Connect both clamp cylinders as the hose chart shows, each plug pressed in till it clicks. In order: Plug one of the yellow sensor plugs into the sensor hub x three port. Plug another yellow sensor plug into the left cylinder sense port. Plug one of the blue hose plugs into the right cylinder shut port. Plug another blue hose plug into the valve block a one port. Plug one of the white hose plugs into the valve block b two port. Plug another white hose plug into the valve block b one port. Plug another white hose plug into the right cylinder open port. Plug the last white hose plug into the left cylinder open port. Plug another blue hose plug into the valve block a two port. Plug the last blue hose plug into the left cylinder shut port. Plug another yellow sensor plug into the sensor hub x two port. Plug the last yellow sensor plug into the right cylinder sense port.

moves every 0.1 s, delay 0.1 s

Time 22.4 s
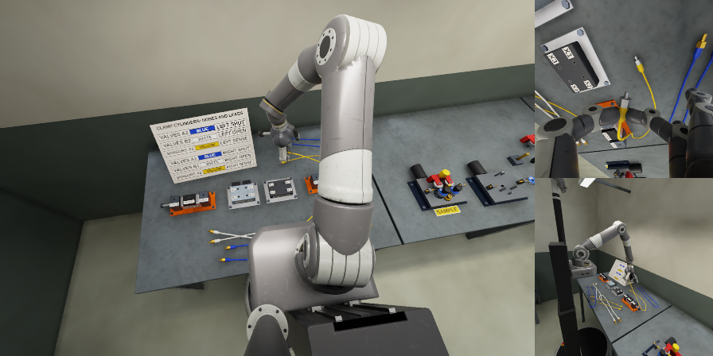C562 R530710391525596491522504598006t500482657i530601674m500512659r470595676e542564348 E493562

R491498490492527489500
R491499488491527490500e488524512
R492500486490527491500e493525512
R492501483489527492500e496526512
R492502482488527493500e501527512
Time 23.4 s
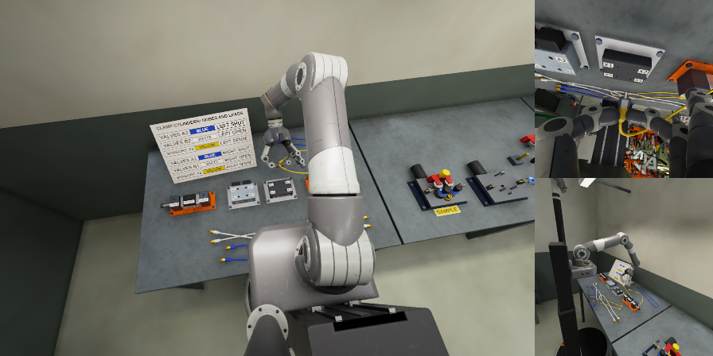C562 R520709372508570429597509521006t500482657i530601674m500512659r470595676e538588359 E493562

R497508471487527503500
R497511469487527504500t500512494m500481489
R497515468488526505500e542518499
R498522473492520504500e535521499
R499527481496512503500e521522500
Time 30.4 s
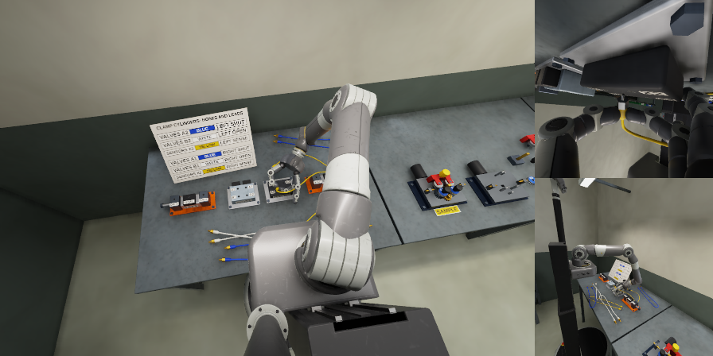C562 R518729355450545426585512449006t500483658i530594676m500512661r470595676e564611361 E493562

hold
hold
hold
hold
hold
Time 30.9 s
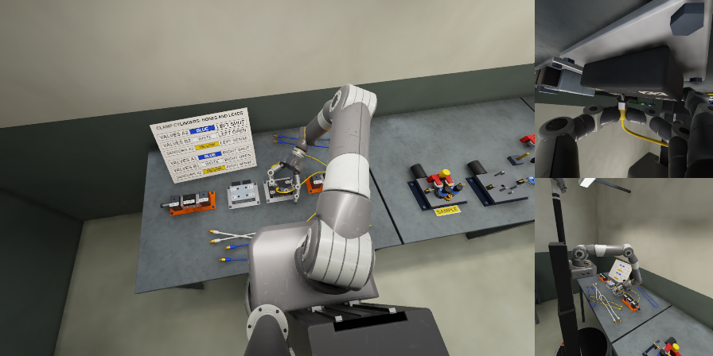C562 R518729355450545426585512449006t500483658i530594676m500512661r470595676e564611361 E493562

hold
hold
hold
hold
hold
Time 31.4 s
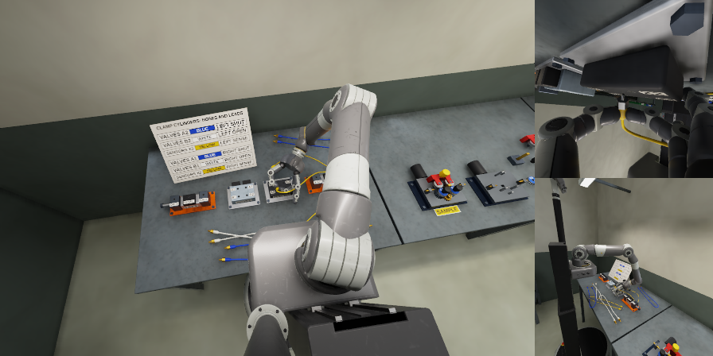C562 R518729355450545426585512449006t500483658i530594676m500512661r470595676e564611361 E493562

hold
hold
hold
hold
hold
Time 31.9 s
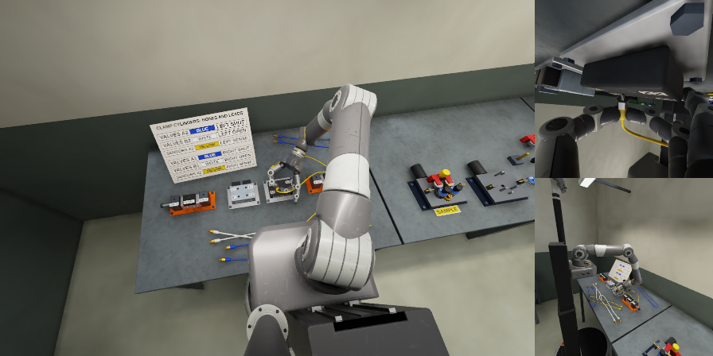C562 R518729355450545426585512449006t500483658i530594676m500512661r470595676e564611361 E493562

hold
hold
hold
hold
hold
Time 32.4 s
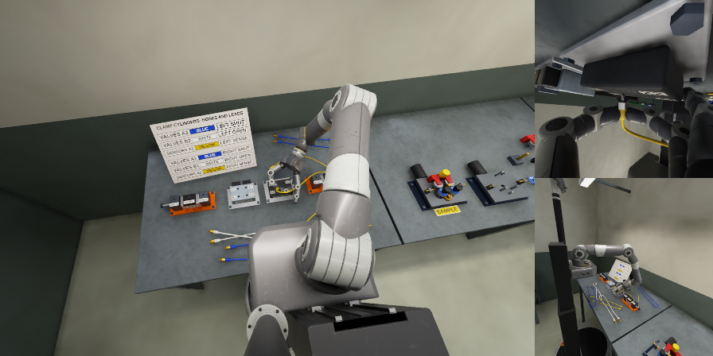C562 R518729355450545426585512449006t500483658i530594676m500512661r470595676e564611361 E493562

hold
hold
hold
hold
hold
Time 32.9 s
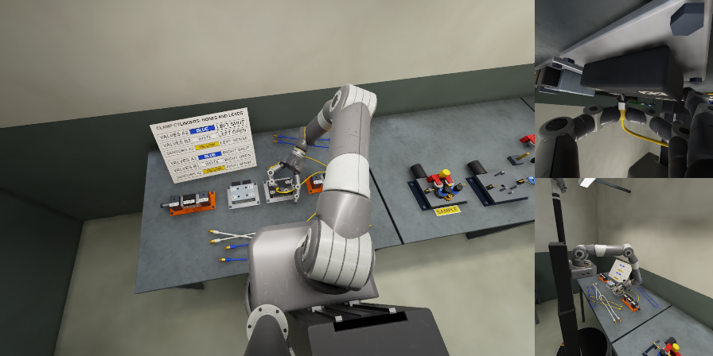C562 R518729355450545426585512449006t500483658i530594676m500512661r470595676e564611361 E493562

hold
hold
hold
hold
hold
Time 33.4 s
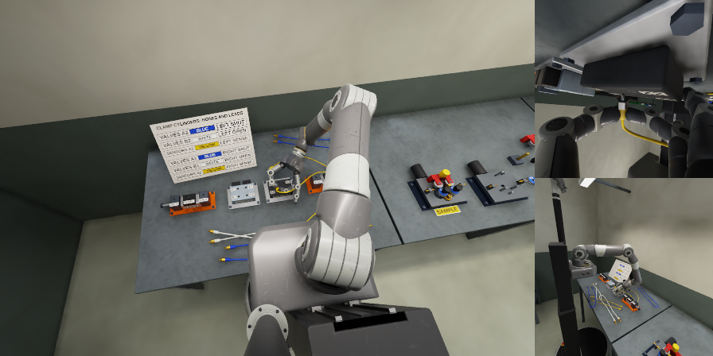C562 R518729355450545426585512449006t500483658i530594676m500512661r470595676e564611361 E493562

hold
hold
hold
hold
hold
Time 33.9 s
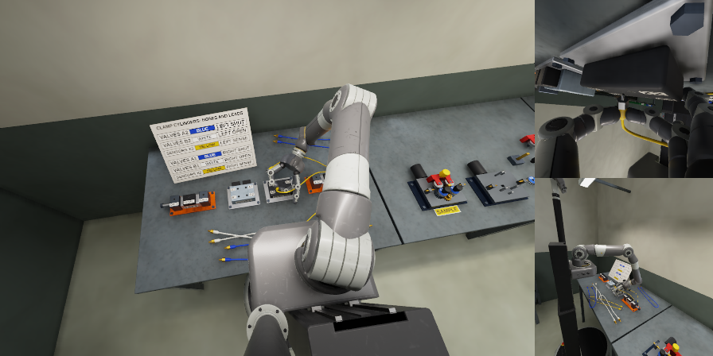C562 R518729355450545426585512449006t500483658i530594676m500512661r470595676e564611361 E493562

hold
hold
hold
hold
hold
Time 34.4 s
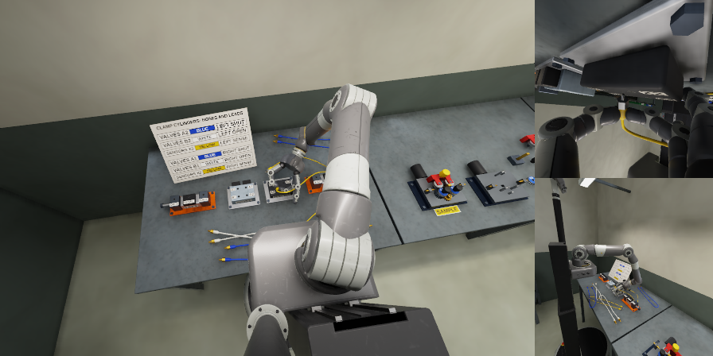C562 R518729355450545426585512449006t500483658i530594676m500512661r470595676e564611361 E493562

hold
hold
hold
hold
hold
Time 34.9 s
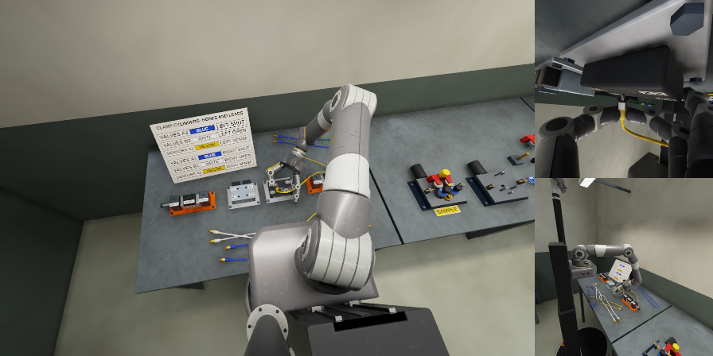C562 R518729355450545426585512449006t500483658i530594676m500512661r470595676e564611361 E493562

hold
hold
hold
hold
hold
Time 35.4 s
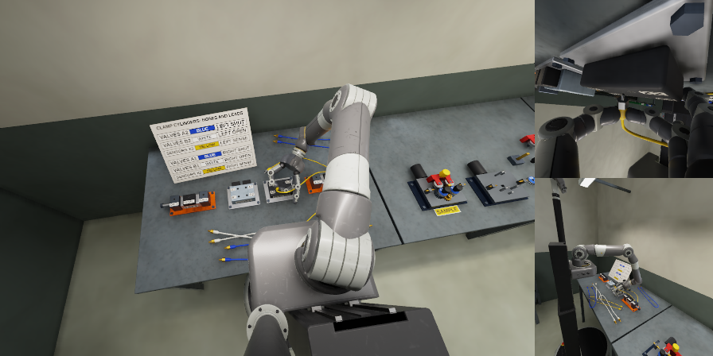C562 R518729355450545426585512449006t500483658i530594676m500512661r470595676e564611361 E493562

hold
hold
R501501501
R501499500499500500500
R499498497495500498500
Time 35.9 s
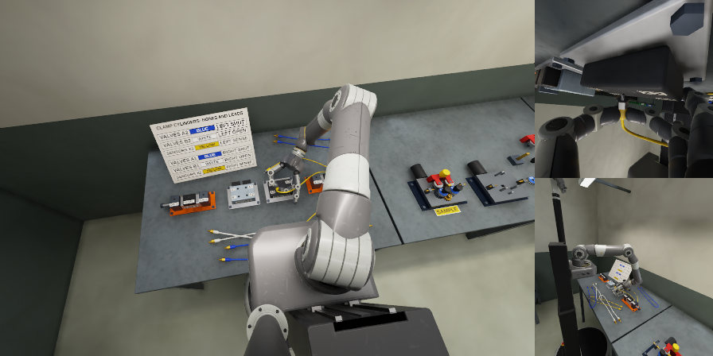C562 R518729355450545426585512449006t500483658i530594676m500512661r470595676e564611361 E493562

R496497493492500496500
R494498492491499495500t500512493m500480488r500499501
R495499493491499495500t500514492m500478486
R498501495494500497500
R500502498
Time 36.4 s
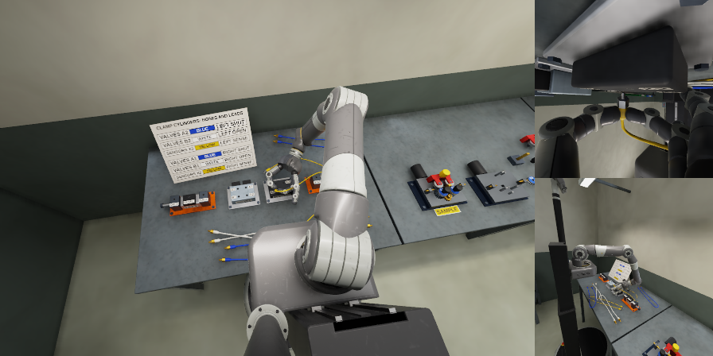C562 R516728352453539420586499449005t500483658i530594676m500512661r470594676e559614362 E493562

Rt500513493m500480488
Rt500509495i500498501m500485492r500499500
Rt500507496m500488494
Ri500499501
Rr500501500
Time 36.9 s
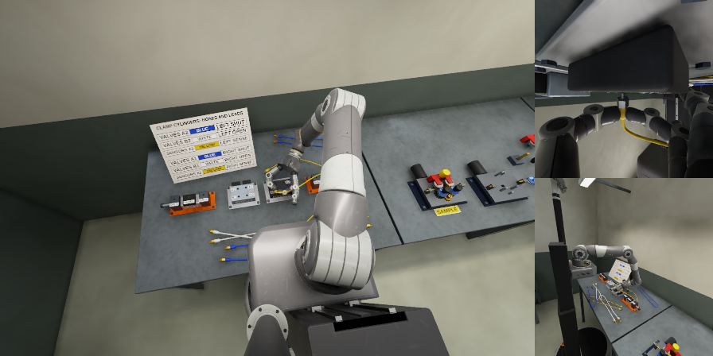C562 R516728352453538420586498449006t500483658i530593677m500512661r470593677e559615362 E493562

Rt500508496i500501500m500487493
Rt500509495m500485491
Rt500508495m500487492
Rt500508496m500488493
hold
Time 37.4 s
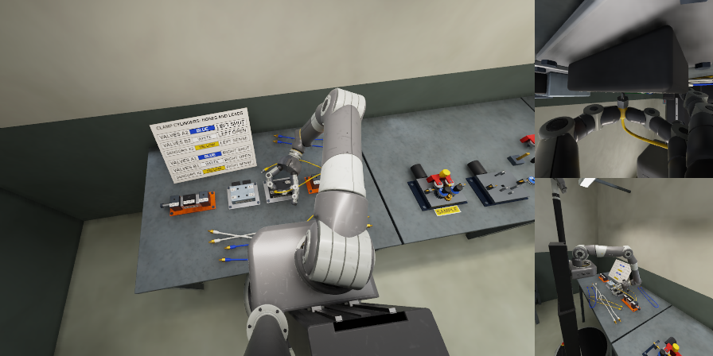C562 R516728352453538420586498449006t500483659i530594677m500512661r470594677e558615362 E493562

Rt500509495m500486492r500500499
Rt500508496m500488493
Rt500509495m500486492
Rm500485491r500501500
Rt500508495m500488493
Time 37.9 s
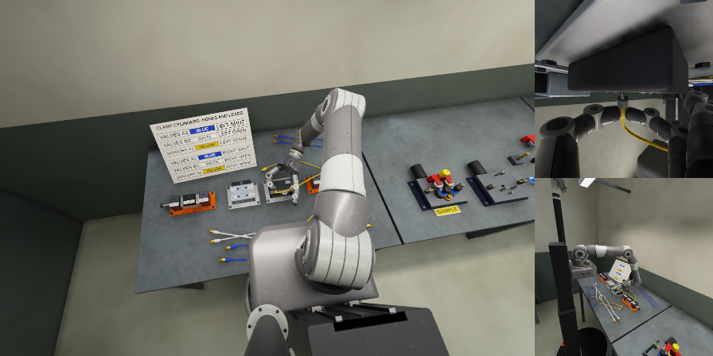C562 R516728352453538420586498449006t500483659i530594677m500512661r470593676e558615362 E493562

hold
hold
R500501500t500509494m500486492
R500502500t500509495m500487493
R501503500t500508495m500488493
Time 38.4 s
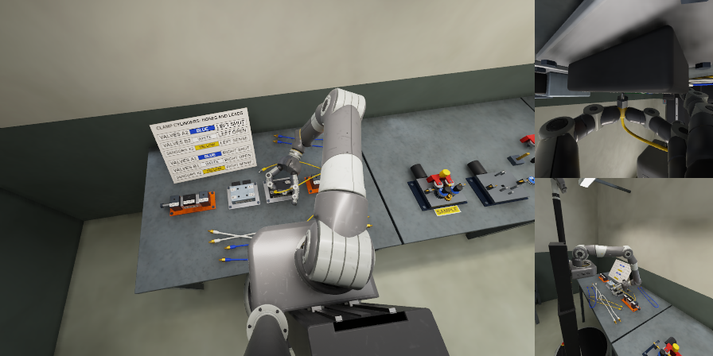C562 R516728352453538420586498449006t500483659i530594677m500512661r470595676e558615362 E493562

R501503501t500509495
R501503501t500510494m500485491
Rt500511493m500483490
Rt500513492m500481488
Rt500514491m500479487
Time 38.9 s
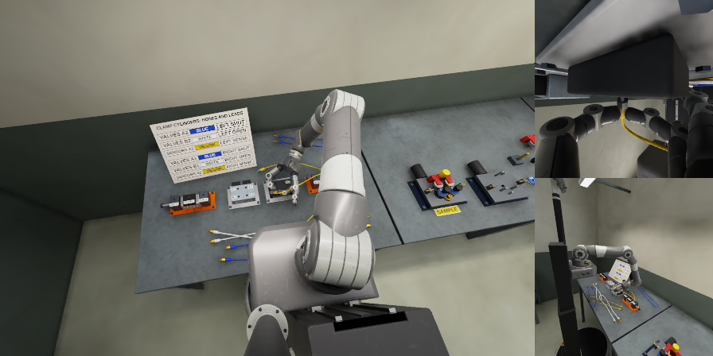C562 R516729352453537420586498449005t500483659i530594677m500511661r470594676e558616362 E493562

Rt500515490m500478485
hold
hold
hold
hold
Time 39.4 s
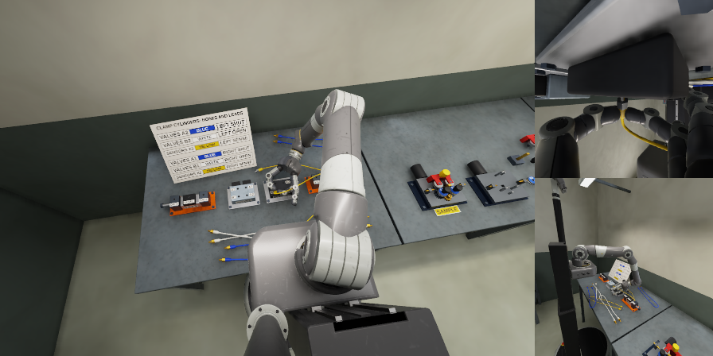C562 R516729352453537420586498449005t500483659i530594677m500511661r470594676e558616362 E493562

hold
hold
hold
hold
hold
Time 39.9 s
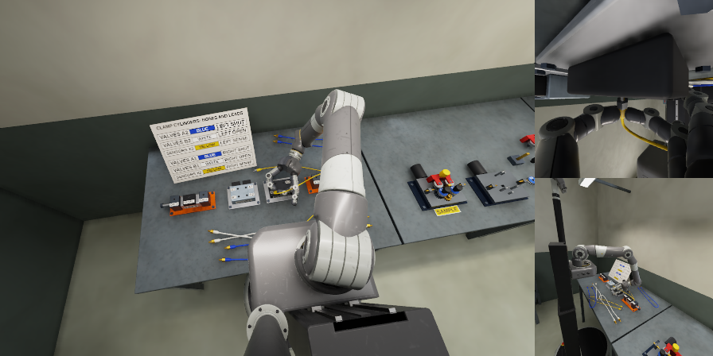C562 R516729352453537420586498449005t500483660i530594677m500511661r470594676e558616362 E493562

hold
hold
hold
hold
hold
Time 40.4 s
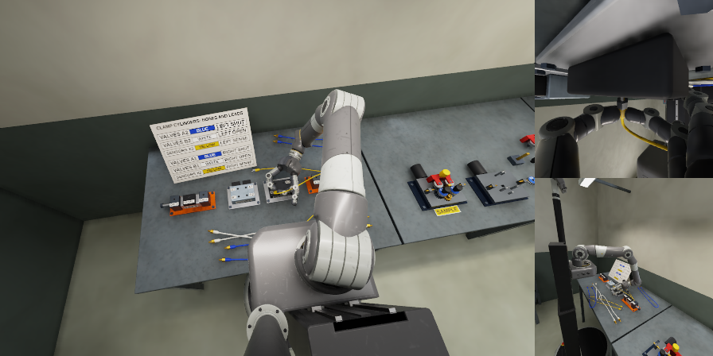C562 R516729352453537420586498449005t500483660i530594677m500511661r470594676e558616362 E493562

hold
hold
hold
hold
hold
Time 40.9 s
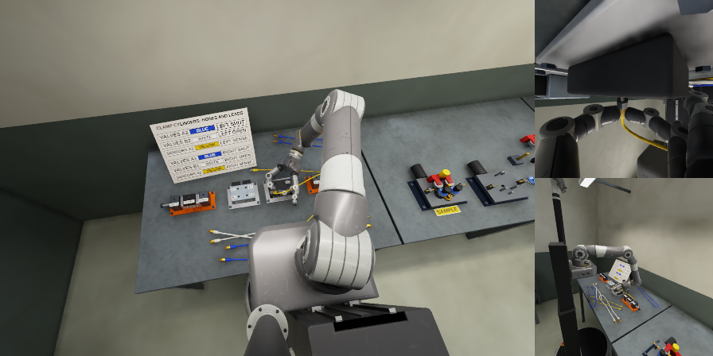C562 R516729352453537420586498449005t500483660i530594677m500511661r470594676e558616362 E493562

hold
hold
hold
hold
hold
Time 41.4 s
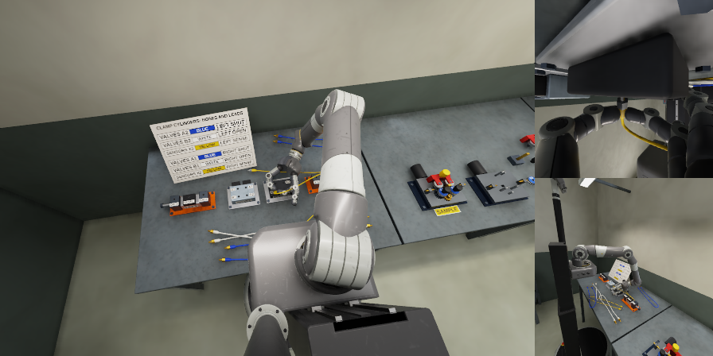C562 R516729352453537420586498449005t500483660i530594677m500511661r470594676e558616362 E493562

hold
hold
hold
hold
hold
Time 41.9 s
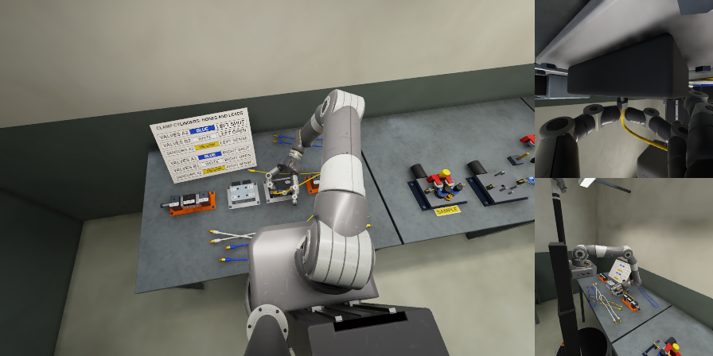C562 R516729352453537420586498449005t500483660i530594677m500511661r470594676e558616362 E493562

hold
hold
hold
hold
hold
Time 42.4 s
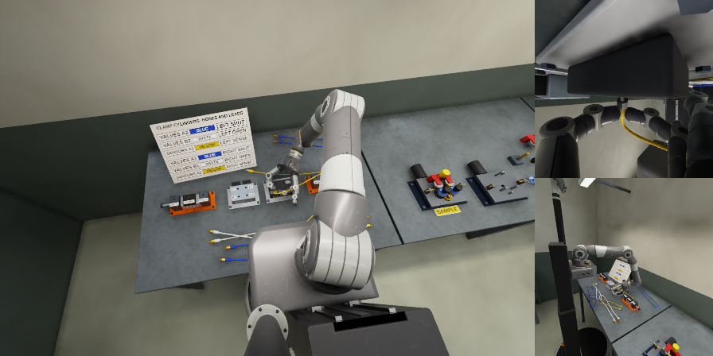C562 R516729352453537420586498449005t500483660i530594677m500511661r470594676e558616362 E493562

R501502501500499500500
R501503501
R502502502
R503502504
R503502505
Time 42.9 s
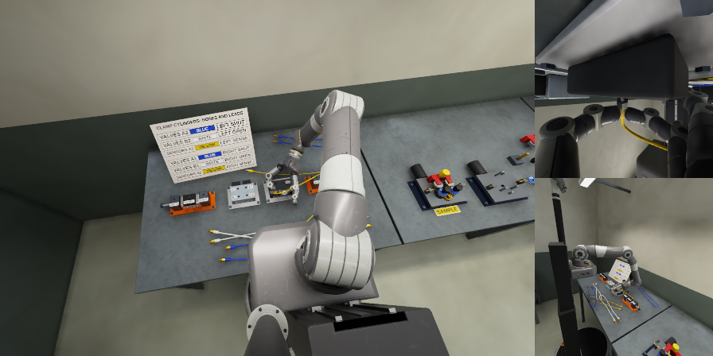C562 R516729352454537419586498450005t500483660i530594677m500511661r470594676e558616362 E493562

R503501505
R503501504501500500500
R504501505502500499500
R504501506
R504501506502500499500
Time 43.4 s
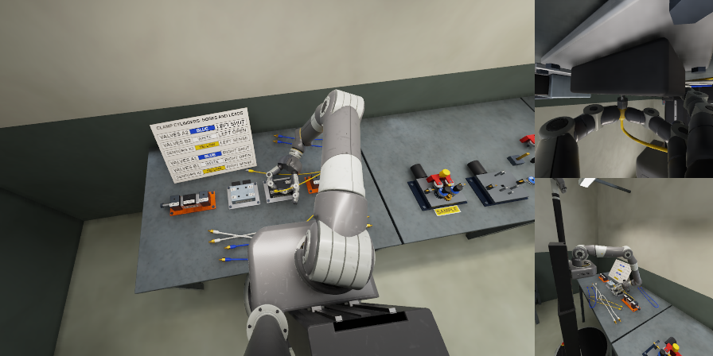C562 R517729353454538420586498449005t500483660i530594677m500511661r470594676e558616362 E493562

R504502506503500498500
R505502507503500498500
R505503507503500498500
R505503507503500498500
hold
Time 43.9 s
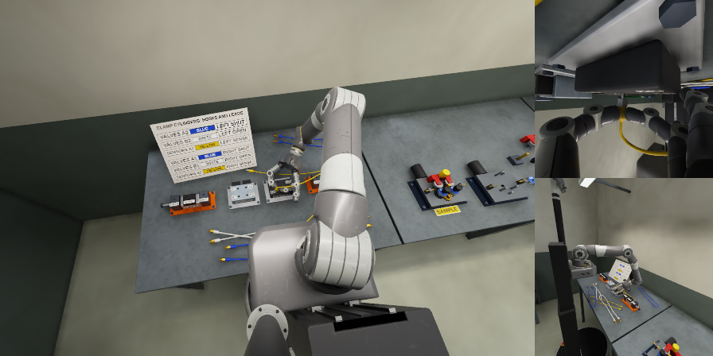C562 R518729355454542421586498449005t500483660i530594677m500511661r470594676e558614362 E493562

hold
hold
hold
R502503498
R502504496e505501499
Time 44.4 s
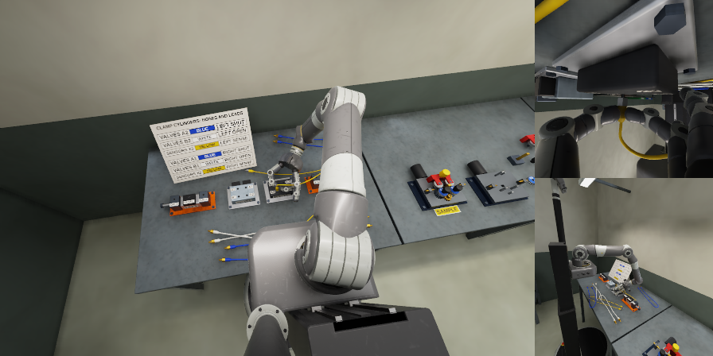C562 R518729356455543422586498449005t500483660i530594677m500511661r470594676e558613362 E493562

R502506497
R502508497
R502509498
R502509498
R502510498
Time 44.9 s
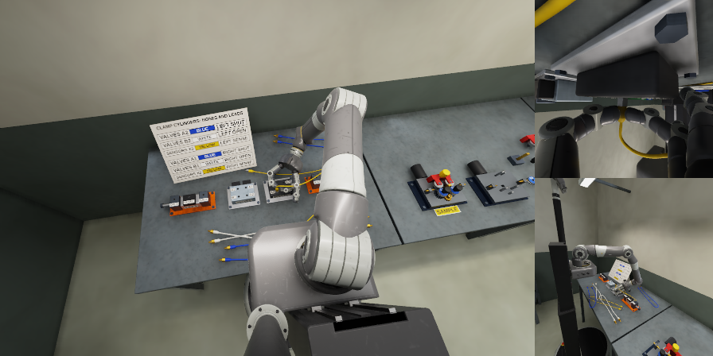C562 R518730355455543422586498449006t500482659i530594677m500511661r470594676e559614362 E493562

R502512497
R502514497
R500501501500500500500
hold
hold
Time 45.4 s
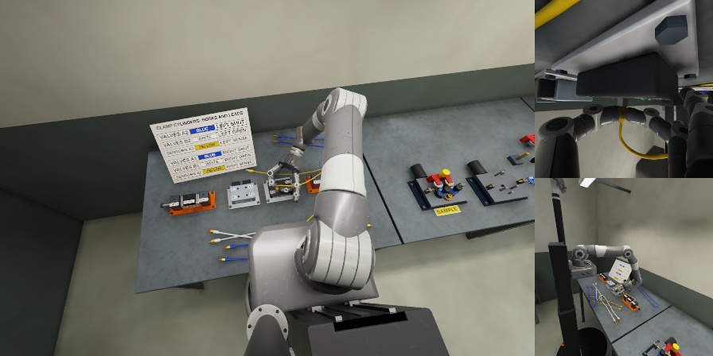C562 R518730356454543422586499449006t500483659i530594677m500512660r470594676e559614362 E493562

hold
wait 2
Rt500516491m500477486
Rt500513492i500504498m500481488r500504498
R499502500t500504496i500516491m500494494r500516492
Rt500494498i500517491m500508498r500522487
